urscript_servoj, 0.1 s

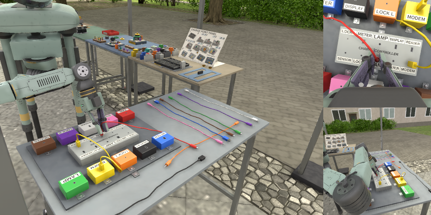R joints 38 96 -72 144 -96 89 -103, 535 209 83, 36 21 -91, 50 -87 0, 11. Torso joints 617. Base. Camera 1397 118 628, -82 34 -46, 37 93 3
servoj([0.6628, 1.6797, -1.2643, 2.5220, -1.6740, 1.5610, -1.7917])
rq_move(231)
set_torso([0.617])
set_base([0.000, 0.000, 0.0000])

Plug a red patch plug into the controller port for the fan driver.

servoj([0.6596, 1.6765, -1.2843, 2.5242, -1.6898, 1.5565, -1.7887])
rq_move(250)
